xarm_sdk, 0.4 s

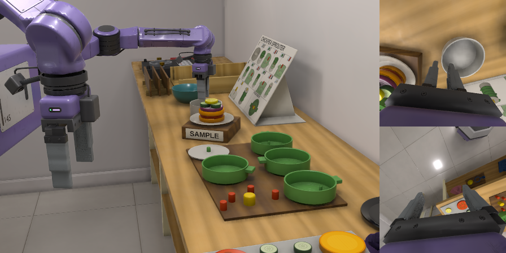R 468 -502 249, 0 0 -100, 0 100 0, 94. L 578 557 95, 0 0 -100, 26 97 0, 25. Base. Camera 741 -1194 543, -12 94 -31, 99 11 -3
right.set_servo_cartesian([468.1, -501.6, 248.7, -180.0, 0.0, -180.0])
right.set_gripper_position(850)
left.set_servo_cartesian([578.4, 557.1, 95.2, -179.9, 0.1, 165.1])
left.set_gripper_position(226)
base.move(0.0, 0.0, 0.0)

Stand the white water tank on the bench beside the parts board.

right.set_servo_cartesian([468.0, -501.6, 248.7, -180.0, 0.0, -180.0])
left.set_servo_cartesian([567.2, 557.1, 60.5, -179.9, 0.1, 165.1])
